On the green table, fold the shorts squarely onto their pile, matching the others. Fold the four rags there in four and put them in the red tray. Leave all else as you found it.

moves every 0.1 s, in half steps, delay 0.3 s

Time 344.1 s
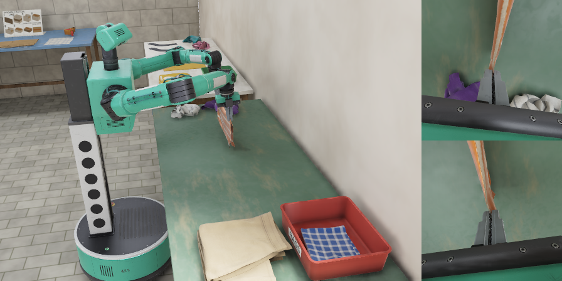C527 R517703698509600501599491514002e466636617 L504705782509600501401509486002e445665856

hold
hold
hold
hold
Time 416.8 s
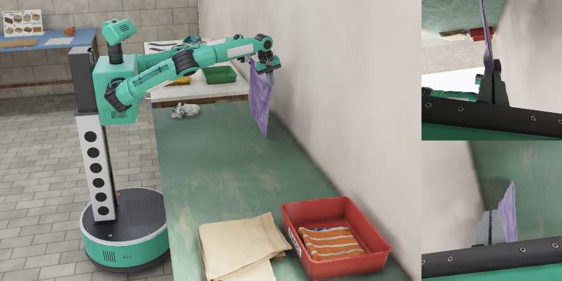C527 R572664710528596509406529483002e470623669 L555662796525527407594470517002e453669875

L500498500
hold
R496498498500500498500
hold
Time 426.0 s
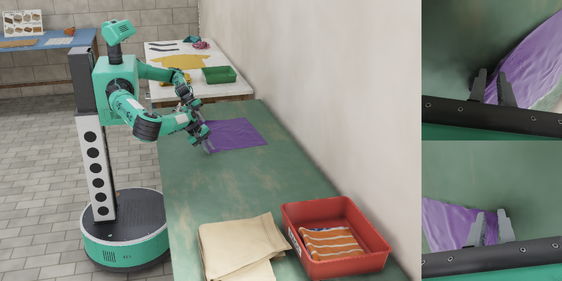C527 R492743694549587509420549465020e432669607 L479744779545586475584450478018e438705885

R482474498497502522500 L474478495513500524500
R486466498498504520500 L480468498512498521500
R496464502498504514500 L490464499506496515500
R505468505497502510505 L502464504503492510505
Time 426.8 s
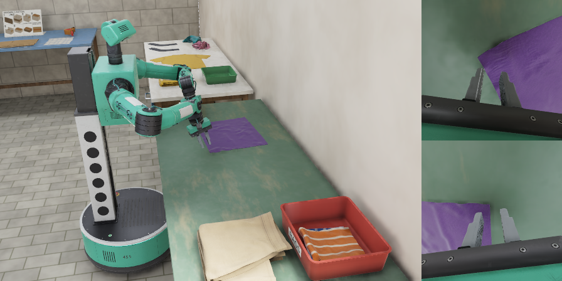C527 R489733694527596505410526465028e435663609 L473734778520597490595478477026e449697874

R554466522498506518500 L538462519502474514500
R558480523498504514505 L544478521501474510503e509478493
R562488523497504510500 L550488522503476508500
R565490526497504508500 L556490525503476508503
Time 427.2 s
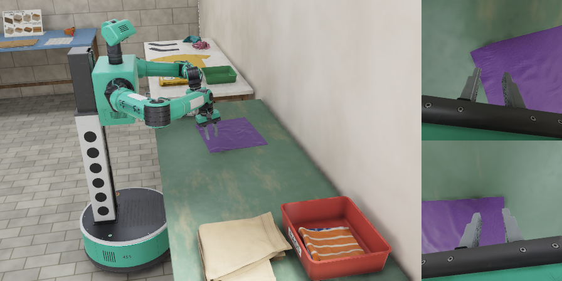C527 R498723698513599503406514469034e445657616 L480723781511599495599488493035e453691872

R569492528497504508500e558488557 L560492525501476508500
R575492529499504508504e557490561 L563494527501476508500
R571494528499504508500e552496558 L561494525501478506500
R561496525499502506500e546496558 L556496523502482504503
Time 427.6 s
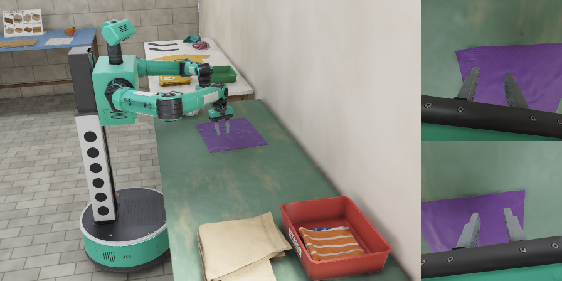C527 R512722703506600501404506472039e456654627 L492722785505600498599495510041e455688870

R546498517498502504500e535498546 L542496517502486502500
R533496512 L527496513502490502500
R515496508 L511496507
R502498502500500500500 L502500502
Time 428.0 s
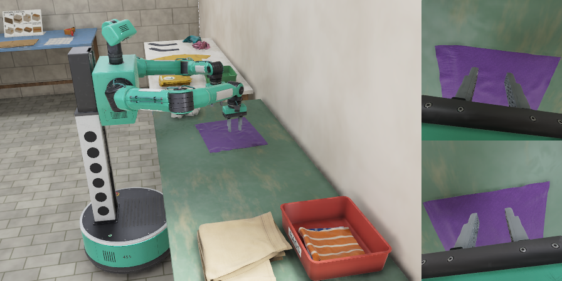C527 R526721708500600500404500473043e465653638 L504721790500600500597500524044e456686868

R498498500
hold
hold
R498504502 L498504500
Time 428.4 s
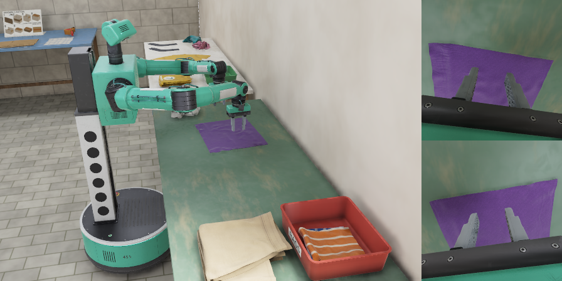C527 R528721708500600500403500474043e467653640 L506721790500600500597500526044e457686867

R498510502 L498512500
R498520502 L500522498
R498528502 L500532498
R496536502 L500540496
R496542502 L498546498
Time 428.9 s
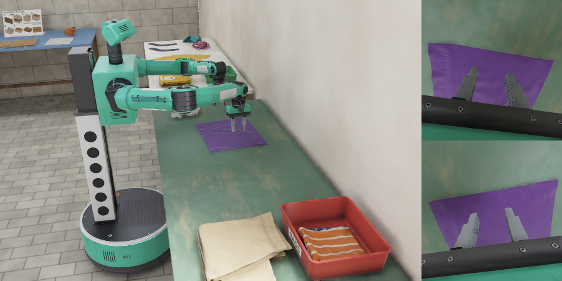C527 R528723709500600500404500474043e467654640 L506723790500600500597500526044e456687867

R498544502 L498548498
R498546500 L500548498
R498546500 L500548500
R498544500500502500500 L500548500
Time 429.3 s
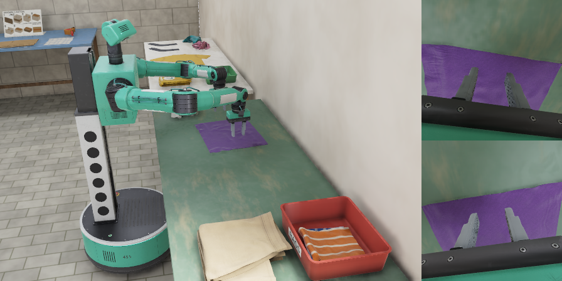C527 R528731709500600500403500474043e468658640 L506732789500600500597500526044e456692867

R496542502 L498544500
R496534502 L498536500500502500500e496512500
R498526502 L498526502
R500516502 L498516502
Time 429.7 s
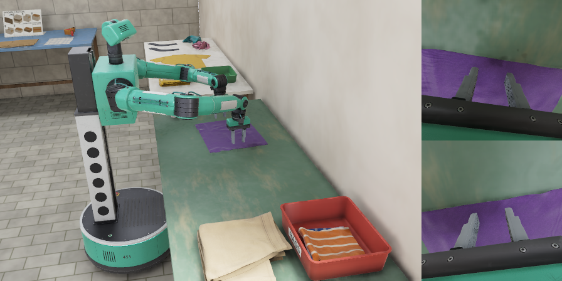C527 R528741709500600500403500475043e469663641 L507743789500600500597500526044e454697866

R498508502 L498508502
hold
hold
R496504500500500500493 L498504502500500500492
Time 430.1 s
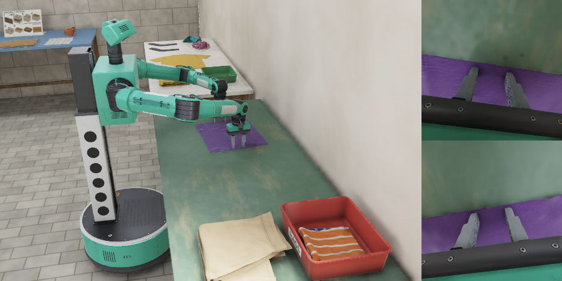C527 R528746709500600500403500475043e470664641 L507747789500600500597500525044e454698866

hold
R498504500
hold
R498504500500500500494 L498504502500500500494
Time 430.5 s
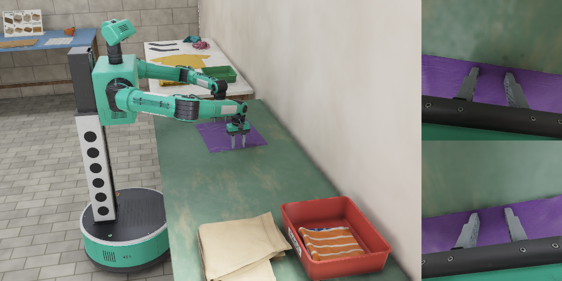C527 R528746709500600500403500475036e469665641 L507747789500600500597500525036e454698866

hold
hold
hold
R498504500500500500494 L498504504500500500494
